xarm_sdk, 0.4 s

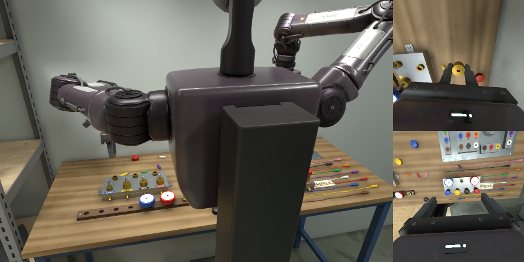R 405 -314 343, 0 0 -100, 0 -100 0, 110. L 593 340 89, 1 0 -100, 99 -16 1, 29. Base. Camera -478 201 673, 89 -19 -42, -21 -98 1
right.set_servo_cartesian([405.3, -314.2, 342.8, -179.9, 0.2, 0.0])
right.set_gripper_position(850)
left.set_servo_cartesian([593.3, 340.1, 88.5, 179.7, -0.2, 80.6])
left.set_gripper_position(221)
base.move(0.0, 0.0, 0.0)

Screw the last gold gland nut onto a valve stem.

right.set_servo_cartesian([404.7, -313.5, 344.1, -179.9, 0.1, 0.0])
left.set_servo_cartesian([508.0, 341.5, 123.1, 180.1, 0.0, 120.7])
left.set_gripper_position(176)
base.move(-0.1, -0.1, 0.0)
